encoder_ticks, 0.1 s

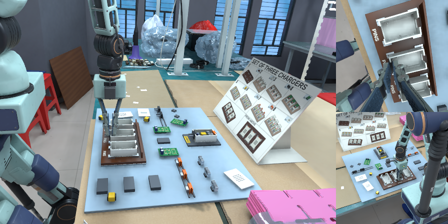R joints 4 27 18 144 -39 13 -39, 309 60 64, 0 0 -100, 100 -3 0, 8. Torso joints 350. Base. Camera 290 -722 489, 24 88 -41, 97 -23 8
2097,2360,2247,3682,1607,2195,1608,8,350,0,0,2048

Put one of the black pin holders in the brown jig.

2094,2361,2245,3682,1605,2193,1610,23,349,0,0,2048
